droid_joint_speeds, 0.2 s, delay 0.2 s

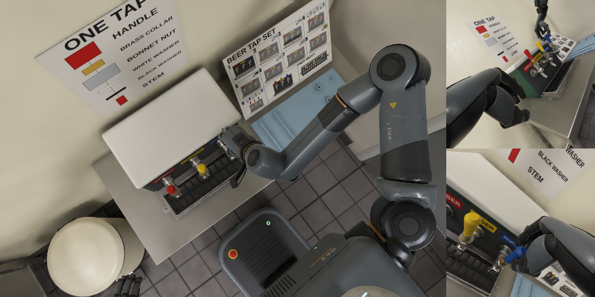R joints 91 64 -124 136 22 -65 123, 460 -113 1059, 1 -1 -100, 100 -8 1, 26, tips 17 25 124, 25 68 125, 6 68 124, -13 40 66. L joints -40 41 9 93 -48 58 68, 330 371 976, 37 -39 -84, -60 59 -54, 22, tips 17 -27 123, 25 -66 124, 6 -66 125, -14 -66 121. Torso joints 843. Base. Camera 316 44 2107, 15 -12 -98, -64 -76 0

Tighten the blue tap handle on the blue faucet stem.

[0.43, 0.12, -0.43, -0.49, 0.07, 2.02, -1.72, 0.73, 0.000, 0.000, 0.000, 0.000, 0.000, 0.000, 0.000, 0.000, 0.000, 0.000, 0.000, 0.000, 0.02, 0.00, -0.01, -0.02, 0.00, 0.01, 0.00, 0.77, 0.000, 0.000, 0.000, 0.000, 0.000, 0.000, 0.000, 0.000, 0.000, 0.000, 0.000, 0.000, 0.000, 0.000, 0.000, 0.00]
